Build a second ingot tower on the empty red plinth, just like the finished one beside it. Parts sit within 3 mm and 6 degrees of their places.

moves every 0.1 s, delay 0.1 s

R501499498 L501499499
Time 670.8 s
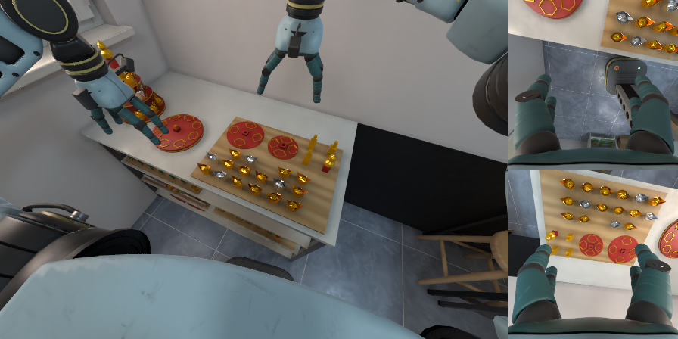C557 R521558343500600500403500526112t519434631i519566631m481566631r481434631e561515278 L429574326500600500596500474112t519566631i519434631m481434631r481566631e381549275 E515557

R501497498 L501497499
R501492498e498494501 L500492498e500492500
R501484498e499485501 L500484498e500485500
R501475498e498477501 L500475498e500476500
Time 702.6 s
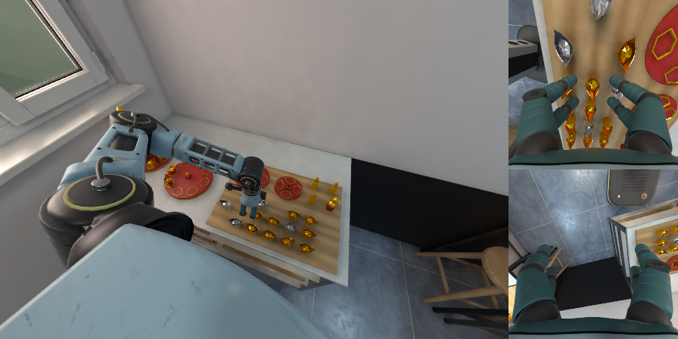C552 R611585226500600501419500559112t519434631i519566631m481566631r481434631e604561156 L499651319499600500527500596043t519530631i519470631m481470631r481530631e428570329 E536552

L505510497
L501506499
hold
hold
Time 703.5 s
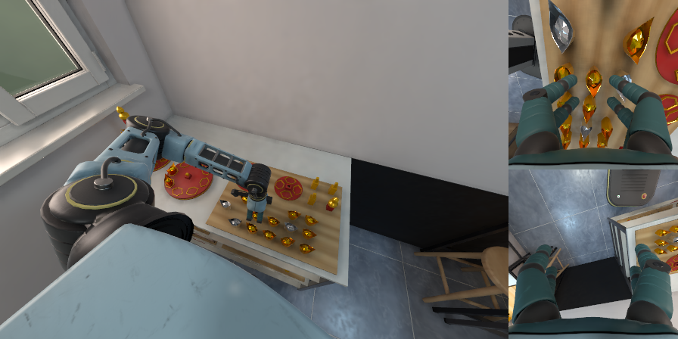C552 R611585226500600501419500559112t519434631i519566631m481566631r481434631e604561156 L503656318500600500523500597039t519527631i519472631m481472631r481528631e433573330 E536552

L499526500t500499500i500503500m500503500r500497500
L499520500t500499499i500503499m500502499r500498499
L499512500t500499500m500501500r500499500
Li500503499m500502500r500497500
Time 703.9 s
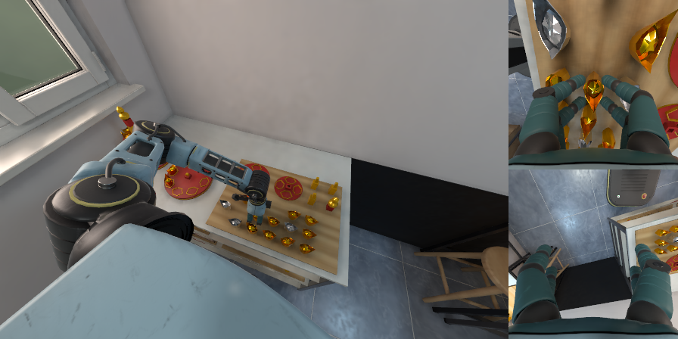C552 R611584226500600501419500559112t519434631i519566631m481566631r481434631e604561156 L503664318500600500523500597021t519519631i519482631m481481631r481519631e435577329 E536552

L499502500t500498500r500498500
Lt500499500
Lm500501500r500499500
Lt500499500m500502500r500498500
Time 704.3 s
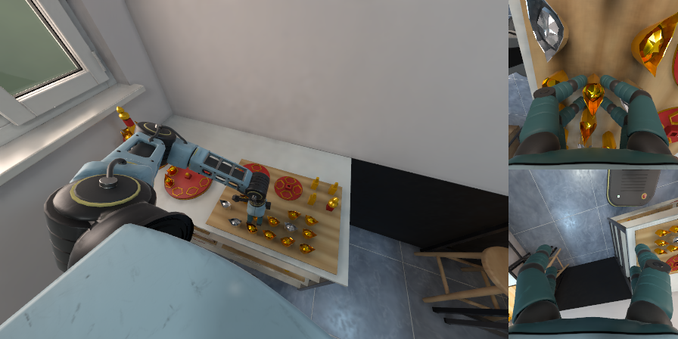C552 R611584226500600501419500559112t519434631i519566631m481566631r481434631e604561156 L503666318500600500523500597016t519517631i519484630m481483631r481517631e435578329 E536552

hold
Li500501500
L499498499t500499500
L499490499
L499481500i500502500r500498500
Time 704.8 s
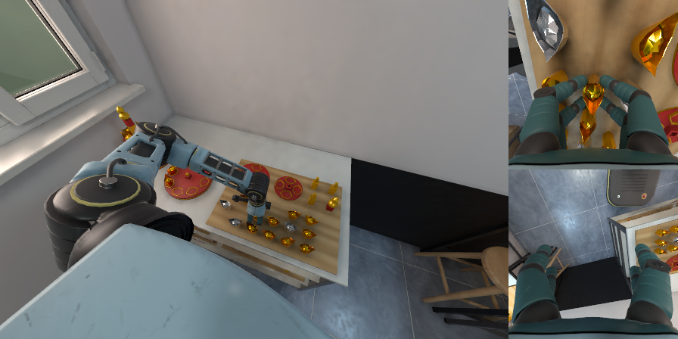C552 R611585226500600501419500559112t519434631i519566631m481566631r481434631e604561156 L503666318500600500523500597016t519516631i519484630m481484631r481516631e435578329 E536552

L497470501500499500500
L493464504500498500500
L481463514500495500500i500501500
L468466523500493500500
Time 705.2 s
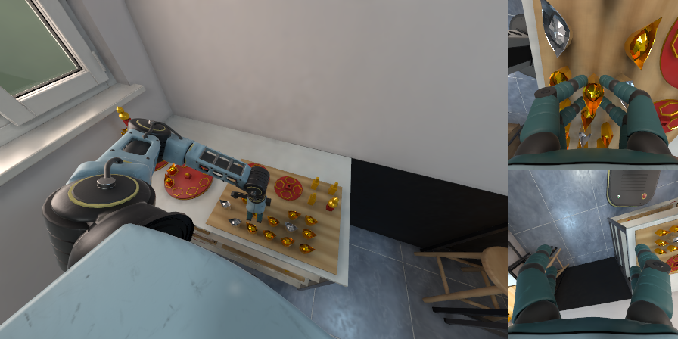C552 R611585226500600501419500559112t519434631i519566631m481566631r481434631e604561156 L502658318500600500522500598015t519516631i519485631m481484631r481515631e432574329 E536552

L456472533500491500500r500499499
L448478539499490500500
L444486542499489500500
L442492544500488501500
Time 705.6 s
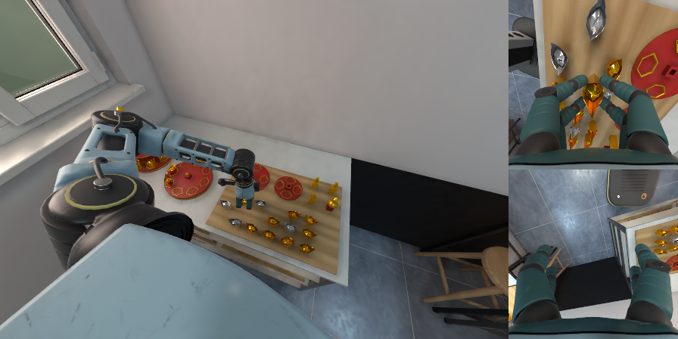C552 R611585226500600501419499559112t519434631i519566631m481566631r481434631e604561156 L490648328500600500513500599015t519516631i519485631m481484631r481515631e419566325 E536552

L441498544500488501500
L441503544500488501500
L441505543500489500500
L441506543501489500500
